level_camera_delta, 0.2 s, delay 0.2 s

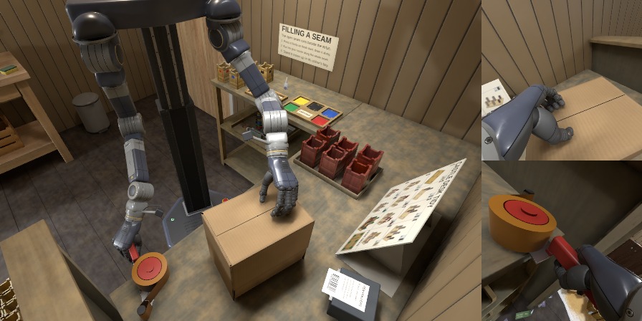R -407 885 472, 3 97 -23, -45 -19 -87, 0, tips 37 65 107, 22 58 127, 5 29 78, -9 26 75, -18 28 88. L 59 609 476, -32 90 -30, -49 11 87, 48, tips 15 -16 125, 21 -78 125, 3 -78 125, -13 -79 122, -27 -81 109. Base. Camera 862, -2 67 74, 100 3 0

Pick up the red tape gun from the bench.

R500499499500500500500t496518482i499496498m500500497r500500498l503500495 L499508500501500501504t499504500i500500500m500500500r500497501l500500500 B500500500
